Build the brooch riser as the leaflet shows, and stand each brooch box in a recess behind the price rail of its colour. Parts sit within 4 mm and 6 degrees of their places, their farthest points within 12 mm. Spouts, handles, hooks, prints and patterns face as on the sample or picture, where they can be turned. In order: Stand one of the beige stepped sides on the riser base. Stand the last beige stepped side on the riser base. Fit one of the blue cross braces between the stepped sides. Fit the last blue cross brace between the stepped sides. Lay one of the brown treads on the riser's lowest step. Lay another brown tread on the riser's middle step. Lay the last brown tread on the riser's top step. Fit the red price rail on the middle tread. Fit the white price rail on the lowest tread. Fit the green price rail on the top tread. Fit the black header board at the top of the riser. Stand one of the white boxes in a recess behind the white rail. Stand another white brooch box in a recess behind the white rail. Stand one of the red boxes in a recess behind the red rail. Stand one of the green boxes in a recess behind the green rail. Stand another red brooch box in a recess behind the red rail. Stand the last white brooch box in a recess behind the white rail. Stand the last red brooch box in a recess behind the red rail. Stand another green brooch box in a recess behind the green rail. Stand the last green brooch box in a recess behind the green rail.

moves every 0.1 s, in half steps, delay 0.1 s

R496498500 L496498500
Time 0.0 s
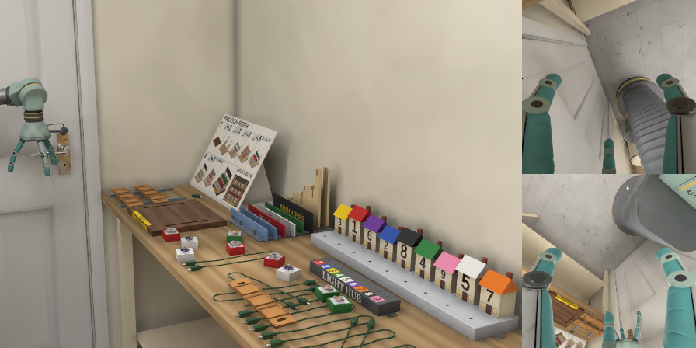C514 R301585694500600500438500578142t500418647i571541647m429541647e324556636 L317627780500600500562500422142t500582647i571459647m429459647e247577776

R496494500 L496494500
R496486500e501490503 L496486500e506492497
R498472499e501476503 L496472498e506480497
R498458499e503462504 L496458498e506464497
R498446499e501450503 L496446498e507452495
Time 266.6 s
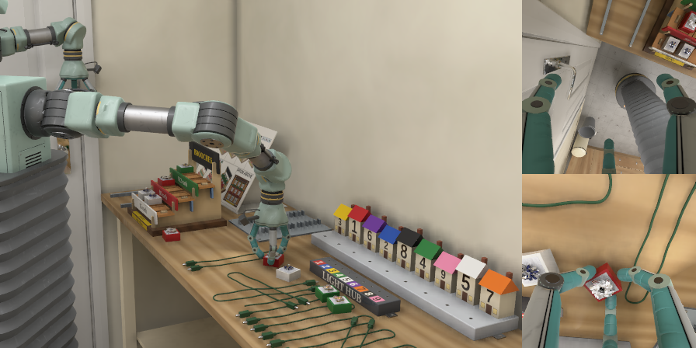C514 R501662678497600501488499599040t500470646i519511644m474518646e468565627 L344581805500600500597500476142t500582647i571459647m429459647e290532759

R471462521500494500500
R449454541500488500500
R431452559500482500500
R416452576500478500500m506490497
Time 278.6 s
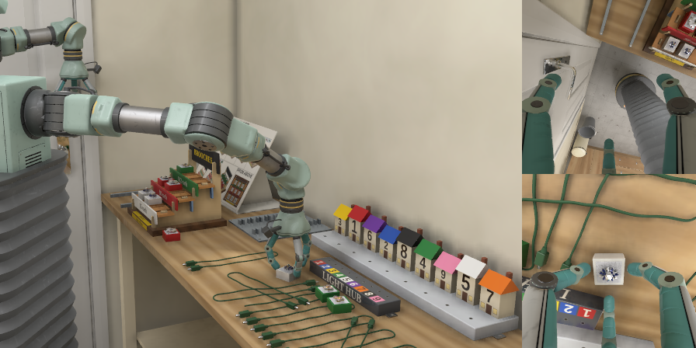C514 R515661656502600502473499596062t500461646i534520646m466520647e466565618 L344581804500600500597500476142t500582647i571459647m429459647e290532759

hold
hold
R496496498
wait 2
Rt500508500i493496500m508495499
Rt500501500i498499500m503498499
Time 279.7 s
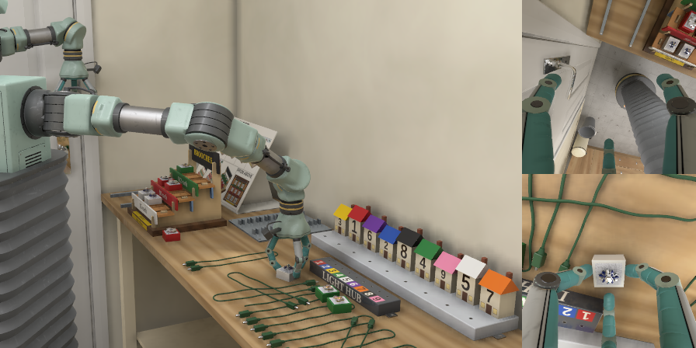C514 R515662656502600502473499596050t500467646i528517646m472516646e466565619 L344581805500600500597500476142t500582647i571459647m429459647e290532759

Rt500501500i500499500m499500500
Rt500505499i495496499m504498499
Rt500509498i491494497m507496497
Ri491494497
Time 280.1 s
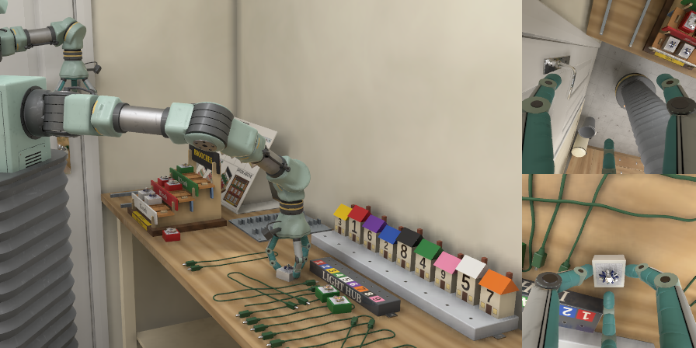C514 R515662656502600502473499596048t500467647i528517646m474515646e466565619 L344581804500600500597500476142t500582647i571459647m429459647e290532759

R496494498t500507498i492493497m505497498
R496488498
R492478503501496498500i494492498
R486468510501490498500
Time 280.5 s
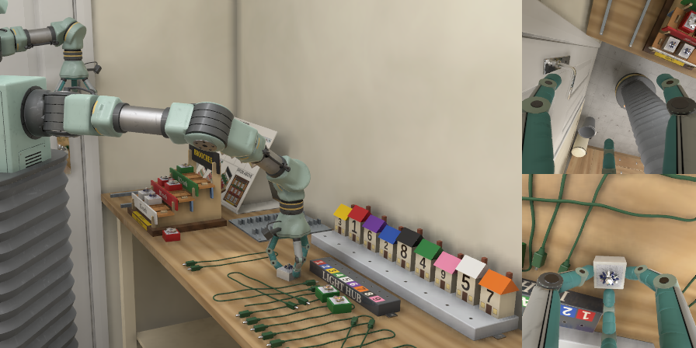C514 R515662656502600502473499596041t500469646i525518646m481511644e466565619 L344581804500600500597500476142t500582647i571459647m429459647e290532759

R474462520502482501500
R461462532500472500500
R451466542500462500500
R442470551500456500500i495491497
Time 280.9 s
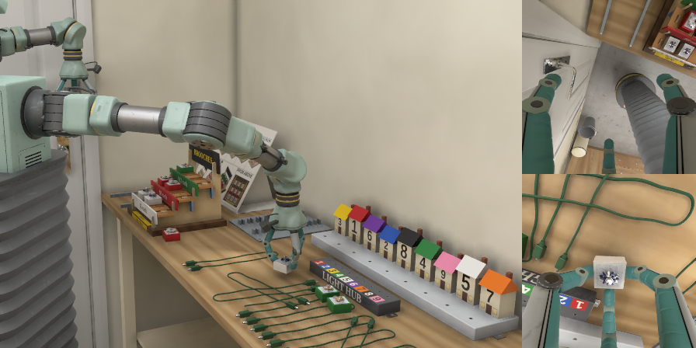C514 R512657659502600502464499593040t500469646i525518646m481511643e465563615 L344581804500600500597500476142t500582647i571459647m429459647e290532759

R439472552500452500500e502500501
R437472555500452500500e504502502
R437472555500452500500e503504508
R437474555500452500500
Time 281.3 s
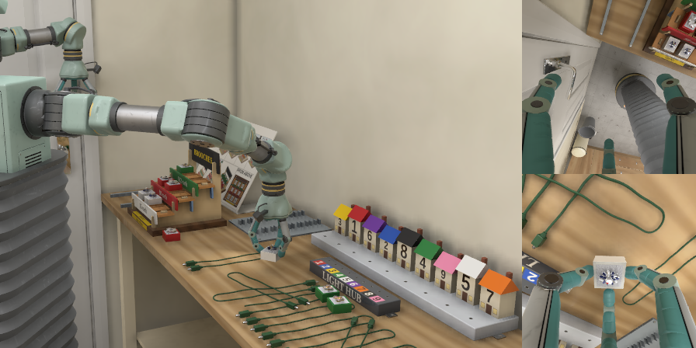C514 R503652668502600503441499581040t500469646i526517646m481511643e464562614 L344582805500600500597500476142t500582647i571459647m429459647e291532759

R437474555501452503500
R437474555501452503500
R437474555502452501500
R437474555500450500500
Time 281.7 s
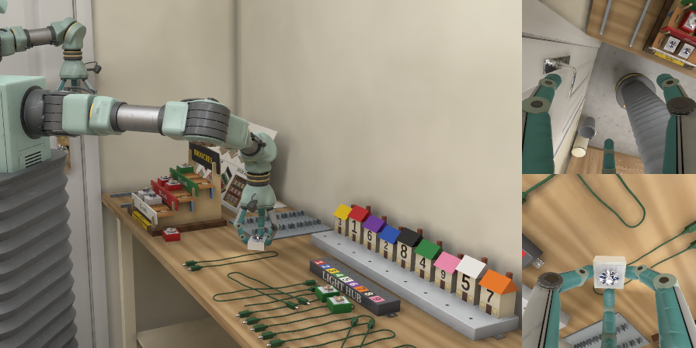C514 R493649677501600503421498562040t500469646i526517646m481511643e465562616 L344581804500600500597500476142t500582647i571459647m429459647e290532759

R437474555500450500500
R437474555500452500500
R437474555500452500500
R437474555500452500500t500507498i495490497
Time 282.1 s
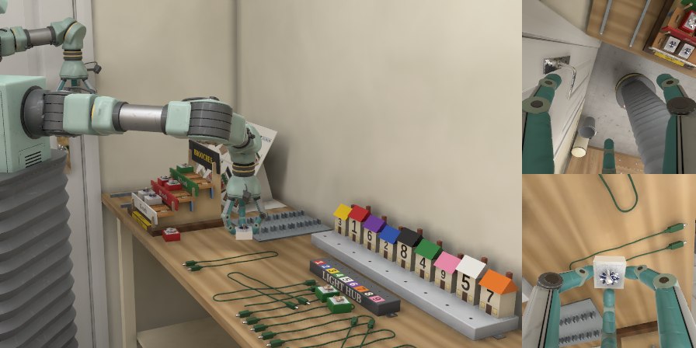C514 R483645687500600503407499537040t500469646i526517646m481511643e466562620 L344581805500600500597500476142t500582647i571459647m429459647e290532759

R437474553500452500500
R437474555500452500500
R437474555500452500500
R437474555500450500500
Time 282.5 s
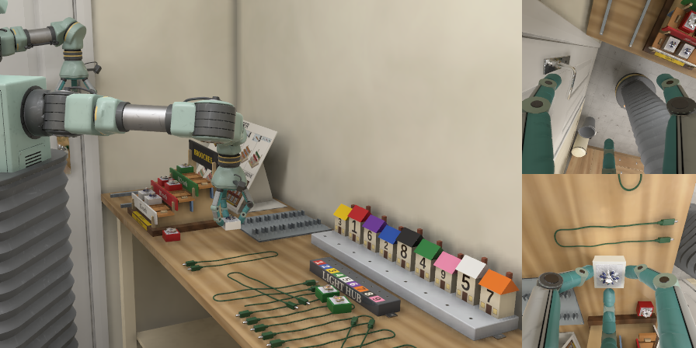C514 R473641696499600503401499511041t500469646i527517646m481511643e468563626 L344581805500600500597500476142t500582647i571459647m429459647e290532759

R437474555502452501500
R437474555502452501500
R437474555500452500500
R437474555500452500500
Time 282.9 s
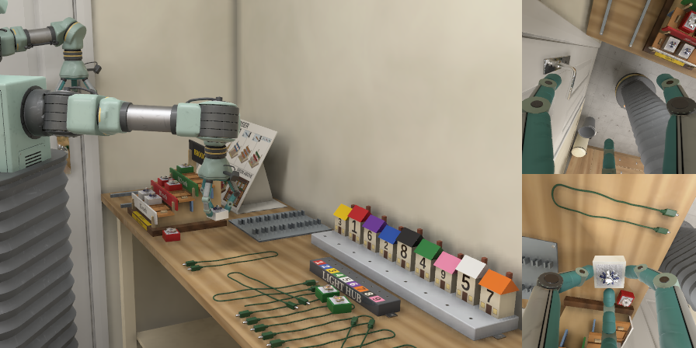C514 R463637706498600503402499483041t500469646i527517646m481511643e470565634 L344581805500600500597500476142t500582647i571459647m429459647e290532759

R437474555500452500500
R437474555500452500500e504502574
R437474555500452500500e502498578
R437474553500450500500
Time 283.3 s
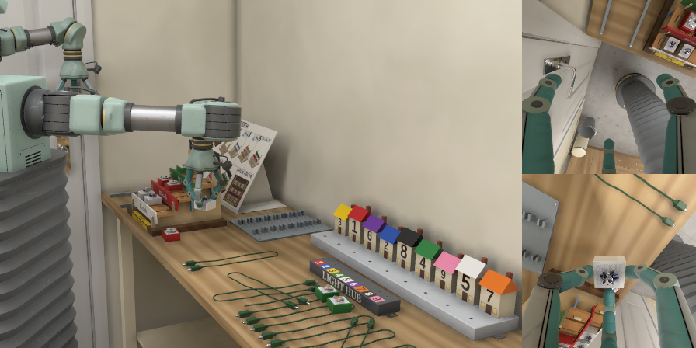C514 R453634715497600502410499456041t500469646i527517646m481511643e470566645 L344581805500600500597500476142t500582647i571459647m429459647e290532759

R437474555500450500500
R438474554500452500500
R437474555500452500500
R437474555500452500500
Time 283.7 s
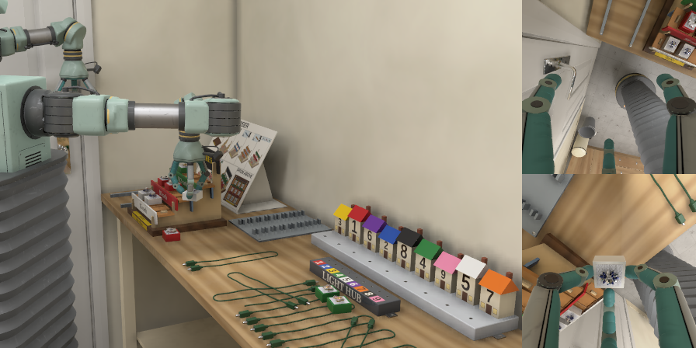C514 R442630724497600501426498433041t500469646i527517646m481511643e470565658 L344581805500600500597500476142t500582647i571459647m429459647e290532759

R436474554502452501500
R437474555502452501500
R437474555502452501500
R437476555501452498500
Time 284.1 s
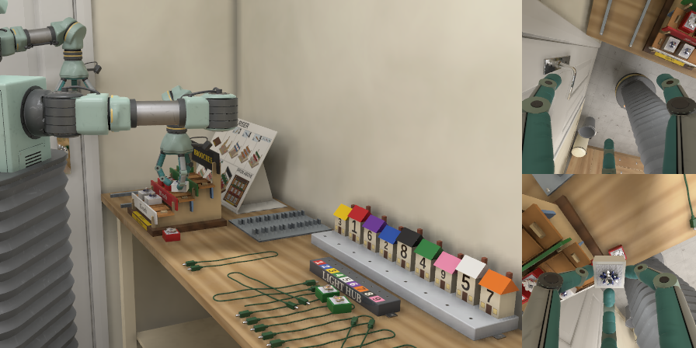C514 R432626734496600500447498415041t500469646i527517646m481511643e468564671 L344581805500600500597500476142t500582647i571459647m429459647e290532759

R438476554501452498500
R437478553500452500500
R443490549500456500500
R451510542500462500500
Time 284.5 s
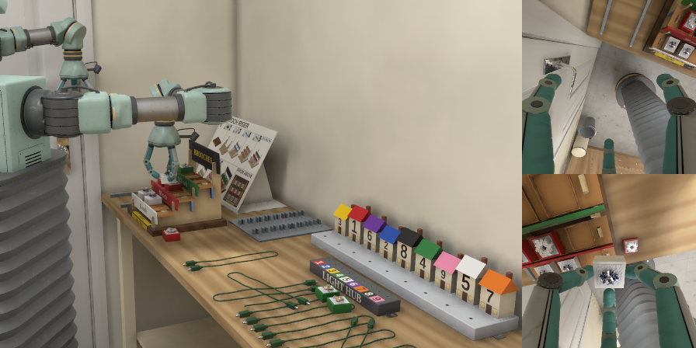C514 R422623743497600500473499404041t500469646i527517646m481511643e463562684 L344581805500600500597500476142t500582647i571459647m429459647e290532759

R464540531500472500500
R475568518500482500500
R486580509
R493578501502496501500
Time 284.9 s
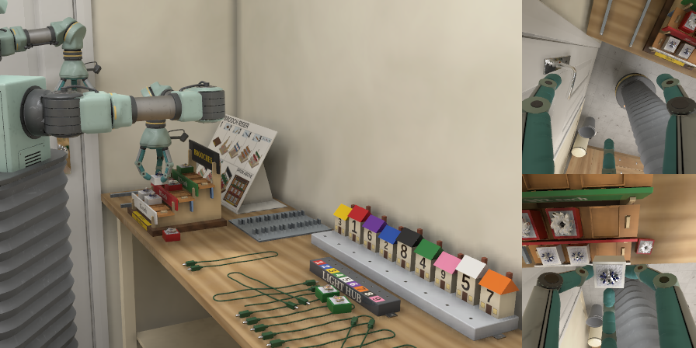C514 R416627749497600498491498400041t500469646i527517646m481511643e459564693 L344581805500600500597500476142t500582647i571459647m429459647e290532759

R496562498
R496544498
R496526498
R496514498501500498500
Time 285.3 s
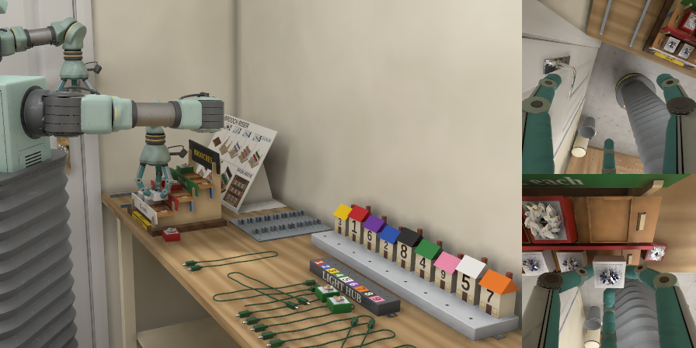C514 R415639750496600499493499400041t500469646i527517646m481511643e458570694 L344581805500600500597500476142t500582647i571459647m429459647e290532759

hold
hold
hold
R499498497
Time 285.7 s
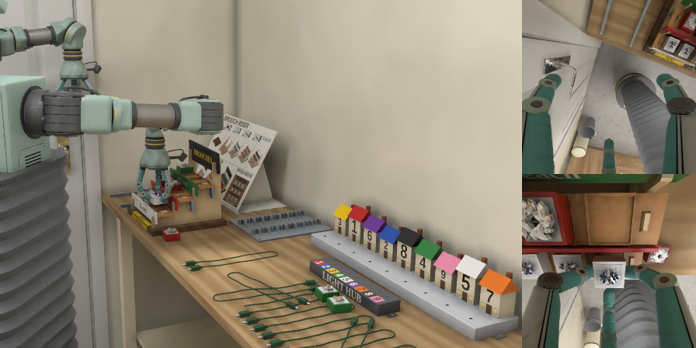C514 R415642750497600499493499400041t500469646i527517646m481511643e458571694 L344581805500600500597500476142t500582647i571459647m429459647e290532759

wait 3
R496498498
R498500499
R498506499
R500510500
R501512498
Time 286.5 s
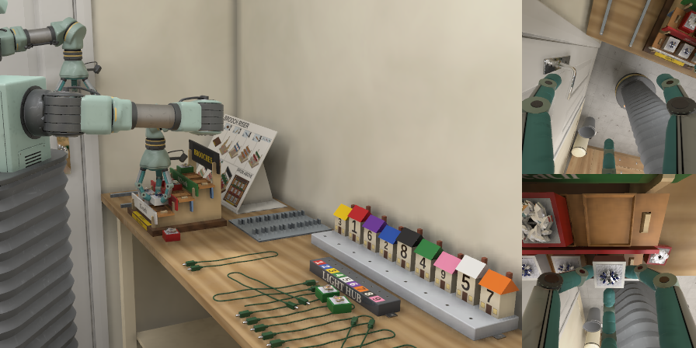C514 R415642750497600499493499400041t500469646i527517646m481511643e458572694 L344581805500600500597500476142t500582647i571459647m429459647e290532759

R499512497500498500500
R499512497
R498510499
R498510499
